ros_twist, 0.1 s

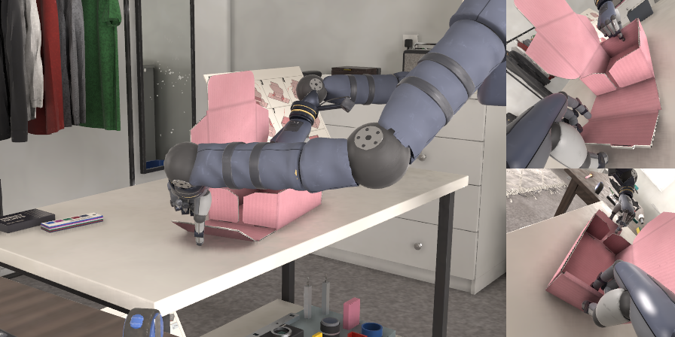R 534 -86 50, 1 2 -100, 10 99 3, 0, tips 15 42 123, 17 59 123, 7 46 60, -10 43 56, -22 42 51. L 584 272 30, 15 -29 -94, -43 84 -33, 39, tips 15 -10 125, 15 -84 125, 7 -44 74, -10 -40 66, -21 -39 59. Base. Camera -44 1423 413, 40 -89 -21, -91 -41 0

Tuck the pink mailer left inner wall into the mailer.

right_twist: {linear: {x: 0.000, y: 0.000, z: 0.000}, angular: {x: 0.00, y: 0.00, z: 0.00}}
right_gripper: {position: 0.001}
right_thumb: {thumb_x: 0.000, thumb_y: 0.000, thumb_z: 0.000}
right_index: {index_x: 0.000, index_y: 0.000, index_z: 0.000}
right_middle: {middle_x: 0.000, middle_y: 0.000, middle_z: 0.000}
right_ring: {ring_x: 0.000, ring_y: 0.000, ring_z: 0.000}
right_little: {little_x: 0.000, little_y: 0.000, little_z: 0.000}
left_twist: {linear: {x: -0.006, y: -0.105, z: 0.088}, angular: {x: -0.20, y: -0.08, z: 0.00}}
left_gripper: {position: 0.039}
left_thumb: {thumb_x: 0.000, thumb_y: 0.000, thumb_z: 0.000}
left_index: {index_x: 0.000, index_y: 0.000, index_z: 0.000}
left_middle: {middle_x: 0.000, middle_y: 0.000, middle_z: 0.000}
left_ring: {ring_x: 0.000, ring_y: 0.000, ring_z: 0.000}
left_little: {little_x: 0.000, little_y: 0.000, little_z: 0.000}
cmd_vel: {linear: {x: 0.000, y: 0.000}, angular: {z: 0.00}}
